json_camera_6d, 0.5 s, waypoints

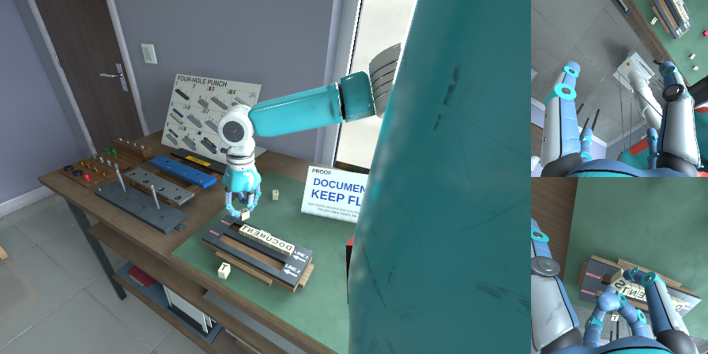R -53 79 592, 0 85 53, 59 43 -69, 73, tips 0 -104 100, 16 0 125, 0 -17 79, -16 0 125. L -202 -65 82, 0 85 53, 50 -46 73, 126, tips 0 73 123, 73 0 123, 0 -73 123, -73 0 123. Base. Head -60 32. Camera 466, 0 -85 -53
{"right": {"position": [-0.053, 0.079, 0.592], "rotation": [0.810, -0.311, 0.497, 0.586, 0.432, -0.686], "gripper": 0.073, "thumb": [0.000, -0.104, 0.100], "index": [0.016, 0.000, 0.125], "middle": [0.000, -0.017, 0.079], "ring": [-0.016, 0.000, 0.125]}, "left": {"position": [-0.202, -0.065, 0.082], "rotation": [-0.866, -0.265, 0.424, 0.500, -0.460, 0.734], "gripper": 0.126, "thumb": [0.000, 0.073, 0.123], "index": [0.073, 0.000, 0.123], "middle": [0.000, -0.073, 0.123], "ring": [-0.073, 0.000, 0.123]}, "base": [0.000, 0.000, 0.000], "head": [-1.048, 0.560]}

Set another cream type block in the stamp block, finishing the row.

{"right": {"position": [-0.065, 0.087, 0.576], "rotation": [0.520, -0.451, 0.725, 0.854, 0.272, -0.444], "gripper": 0.073, "thumb": [0.000, -0.104, 0.101], "index": [0.009, 0.000, 0.121], "middle": [0.000, -0.017, 0.080], "ring": [-0.008, 0.000, 0.122]}, "left": {"position": [-0.202, -0.065, 0.082], "rotation": [-0.866, -0.265, 0.423, 0.500, -0.460, 0.734], "gripper": 0.126, "thumb": [0.000, 0.073, 0.123], "index": [0.073, 0.000, 0.123], "middle": [0.000, -0.073, 0.123], "ring": [-0.073, 0.000, 0.123]}, "base": [0.000, 0.000, 0.000], "head": [-1.047, 0.560]}
